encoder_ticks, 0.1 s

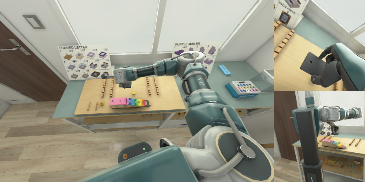R joints 79 34 -101 106 39 -83 103, 558 -75 925, 1 0 -100, 93 -37 1, 33, tips 15 15 124, 15 80 125, 7 45 62, -10 43 56, -22 42 51. Torso joints 757. Base. Head -18 56. Camera 122 -26 1466, 53 -17 -83, -31 -95 0
2949,2436,904,3249,2490,1103,3216,33,15,15,124,15,80,125,7,45,62,-10,43,56,-22,42,51,757,0,0,2048,1840,2685

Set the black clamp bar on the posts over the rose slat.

2939,2414,891,3337,2473,1051,3267,18,15,29,122,16,65,123,7,45,63,-10,43,56,-22,42,51,757,0,0,2048,1841,2685
